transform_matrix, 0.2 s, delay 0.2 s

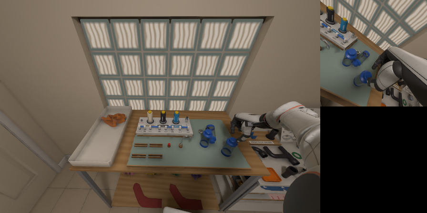R 529 -171 189, 0 0 -100, 99 17 0, 21, tips 22 37 176, 22 96 177, 9 62 104, -14 57 93, -30 56 84. Base. Camera 27 173 697, 80 16 -58, 19 -98 0
matrix: -0.170 0.985 0.001 0.529 0.985 0.170 -0.003 -0.171 -0.003 0.001 -1.000 0.189; gripper: 0.021; thumb: 0.022 0.037 0.176; index: 0.022 0.096 0.177; middle: 0.009 0.062 0.104; ring: -0.014 0.057 0.093; little: -0.030 0.056 0.084
base: 0.000 0.000 0.000

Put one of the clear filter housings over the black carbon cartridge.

matrix: -0.170 0.985 0.001 0.530 0.985 0.170 -0.005 -0.171 -0.005 0.000 -1.000 0.188; gripper: 0.029; thumb: 0.022 0.031 0.177; index: 0.021 0.102 0.178; middle: 0.009 0.062 0.106; ring: -0.014 0.057 0.094
